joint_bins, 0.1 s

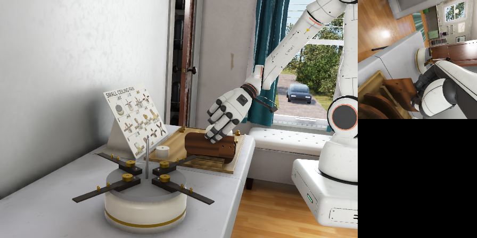R joints 50 2 137 43 73 154, 457 -164 121, 63 -12 -77, 18 98 0, 1, tips 21 54 175, 34 74 178, 8 78 177, -14 60 80, -31 59 73. Torso joints 417. Base. Camera 479 927 432, 9 -97 -23, -99 -10 5

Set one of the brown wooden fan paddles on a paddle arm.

128 126 128 127 129 130 0 128 128 128 128 129 128 128 127 127 128 128 128 128 128 128 128 128 128 128
